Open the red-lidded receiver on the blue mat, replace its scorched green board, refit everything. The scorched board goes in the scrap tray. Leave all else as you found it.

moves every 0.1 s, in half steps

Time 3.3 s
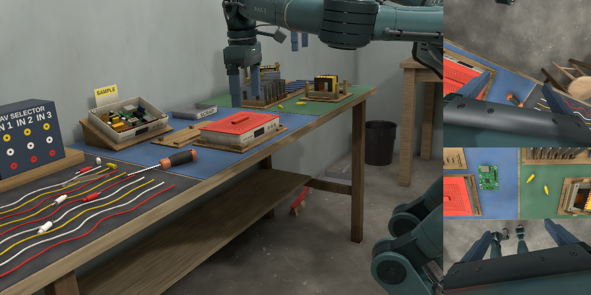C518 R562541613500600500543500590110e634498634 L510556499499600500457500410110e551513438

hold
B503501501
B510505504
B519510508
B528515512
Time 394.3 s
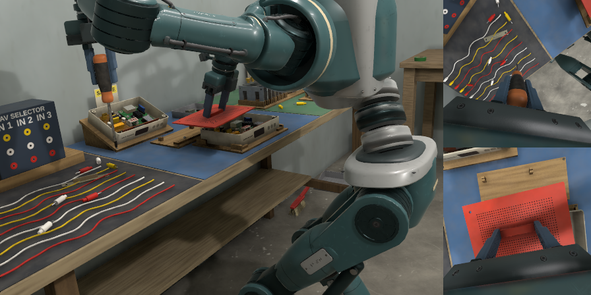C518 R489576560472594522557498582069e543505610 L435535481500600499600500493029e463504416

B498479468
B498486480
R499498498 B499495493
hold
hold
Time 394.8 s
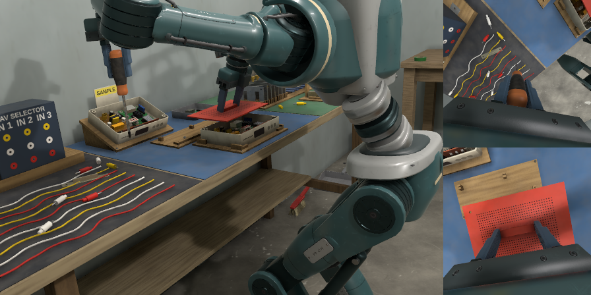C518 R498576570474594523563498578069e555505617 L439535494500600499599500487029e463504428

hold
hold
hold
R499506498
R499510498
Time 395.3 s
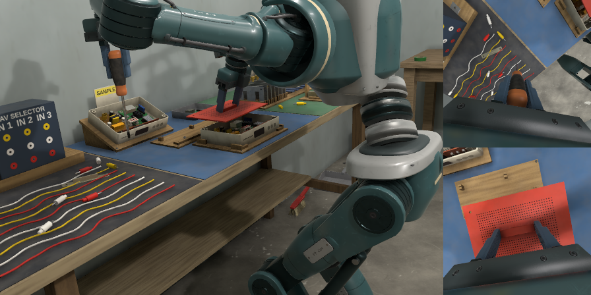C518 R497576570474594523563498578069e554505616 L439535494500600499599500487029e462504428

R499508498
hold
hold
hold
R514504488
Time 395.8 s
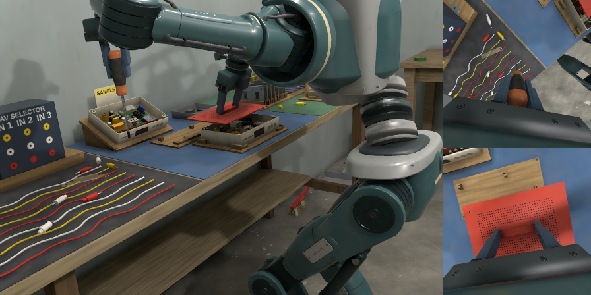C518 R497578570474594523563498578069e554506616 L439535494500600499599500487029e463504428

R527510475
R534514468498498501500
R534514468
R528516474
R518516483499500498500
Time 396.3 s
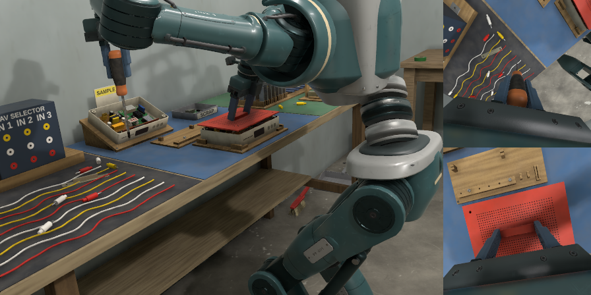C518 R506582562473594522562499578069e551508615 L439535494500600499599500487029e463504428

R507516493
R502516496
R500510500
R500504500
hold
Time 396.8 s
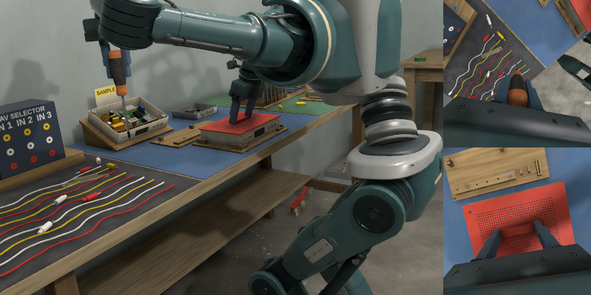C518 R506584561473594522562500579069e551509615 L439535494500600499599500487029e463504428

hold
R501504502500500500517
hold
hold
R499504498
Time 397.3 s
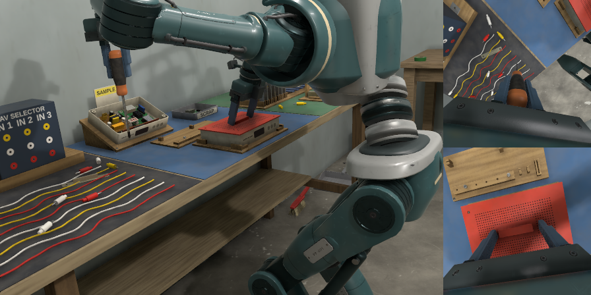C518 R506584562473594522562500579086e551510615 L439535494500600499599500487029e463504428

hold
hold
R497480499
R492460503499500498493
R469462526493500490500
R446478548487500480500
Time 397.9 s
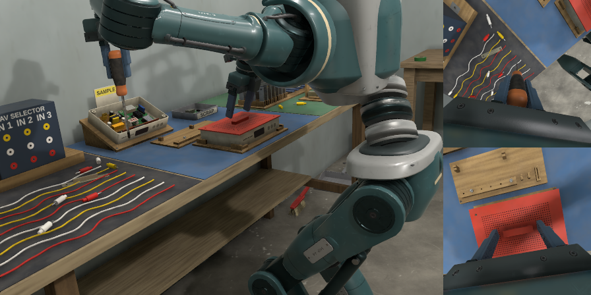C518 R503578564476595520562499579079e553507616 L439535494500600499599500487029e463504428

R433492559483500478493
R432500560483502478500
R432504560483502478493
R436512555484500479500
R455530540489500488493
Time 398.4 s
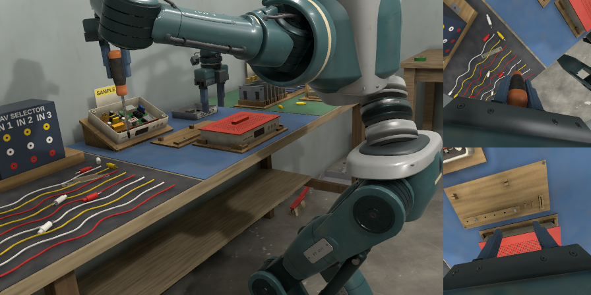C518 R485578580498600503562499578065e551513615 L439535494500600499599500487029e463504428

R477548523496500493500
R492548510499500498493
R498538504
R500522500501500502493
hold
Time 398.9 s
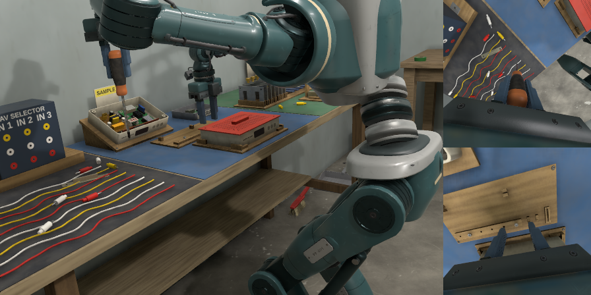C518 R482589583501600501562499578044e548519614 L439535494500600499599500487029e463504428

R500500500500500500493
hold
R500500500500500500493
hold
R500500500500500500493
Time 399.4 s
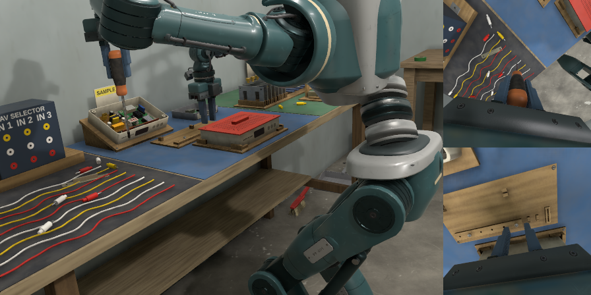C518 R482589583501600501562499578030e548519614 L439535494500600499599500487029e463504428

hold
R500500500500500500496
R499506498
R496516498498498501500
R497524499
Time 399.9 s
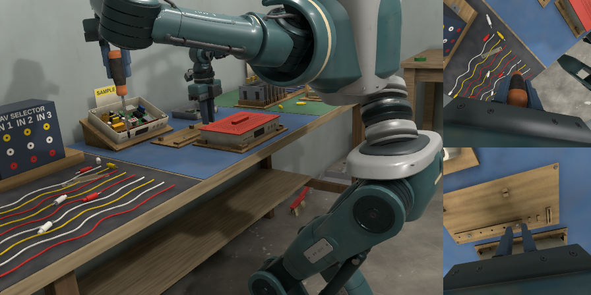C518 R482590582500600500562499578019e548520614 L439535494500600499599500487029e463504428

R500524500
R500516500
hold
R500502500
R500500500500500500493
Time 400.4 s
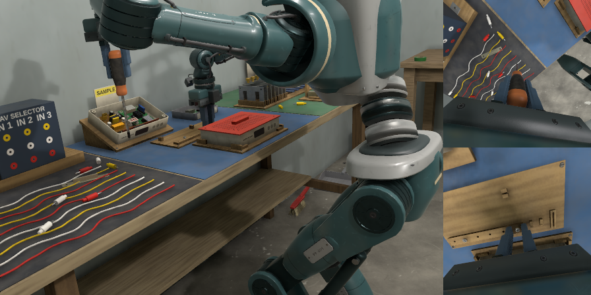C518 R481594582500600500562500579019e548522614 L439535494500600499599500487029e463504428

hold
R500500500500500500495
R500500500500500500496
R500500500500500500497
hold
R500500500500500500497
hold
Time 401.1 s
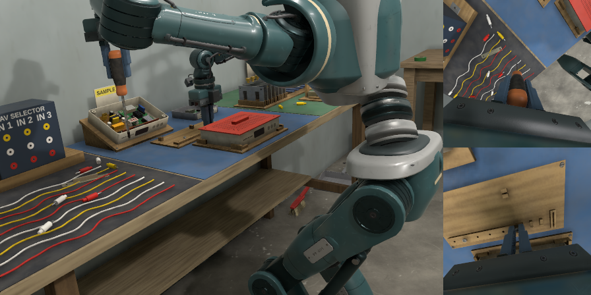C518 R481594582500600500562500579008e548522614 L439535494500600499599500487029e463504428

hold
R500494500
R499484498
R499464498
R502446499
R515430497e517458511
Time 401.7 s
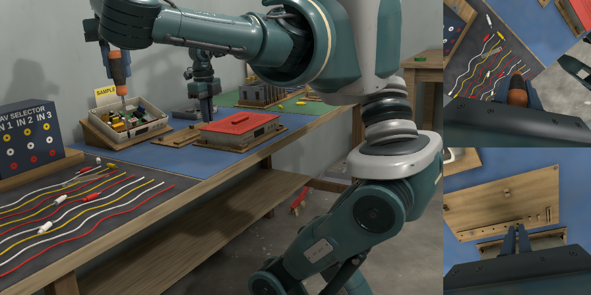C518 R481587582500600500562500579008e548519614 L439535494500600499599500487029e463504428

R532424493e524452515
R560448486e541460526
R589482479e554478534
R600498477
R601500478
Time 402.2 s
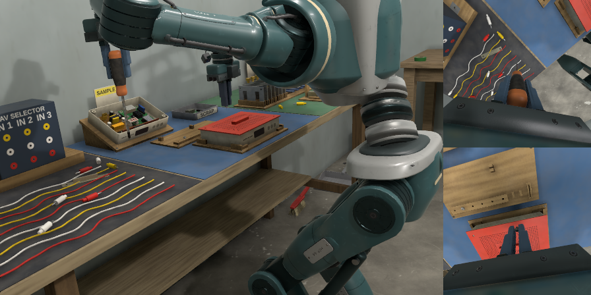C518 R500576578500600500562500579008e560510621 L439535494500600499599500487029e463504428

R603500477501502497500
R602500476
R595500477
R588502480
R563510487
